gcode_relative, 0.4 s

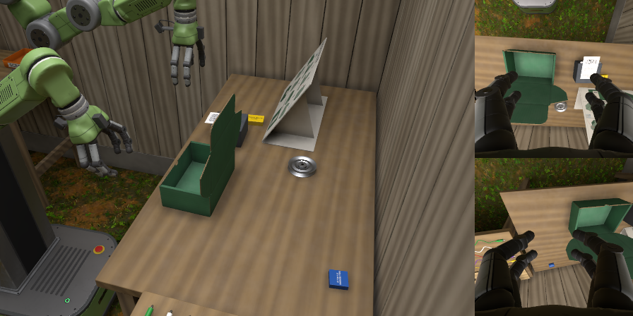R 530 -180 1054, 32 14 -94, 7 98 17, 60, tips 18 -38 147, 18 38 147, -18 38 147, -18 -38 147. L 605 180 1125, 0 0 -100, 3 100 0, 115, tips 18 65 147, 18 -65 147, -18 -65 147, -18 65 147. Base. Camera 973 -842 1640, -17 77 -61, 98 21 0

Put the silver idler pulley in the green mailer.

T1 G91 G1 X-0.8 Y-0.4 Z0.3 A0.0 B0.0 C0.0 S60.0
T2 G91 G1 X-1.2 Y-0.3 Z0.5 A0.0 B0.0 C0.0 S115.2
M100 (base) 31.6 7.9 -0.3
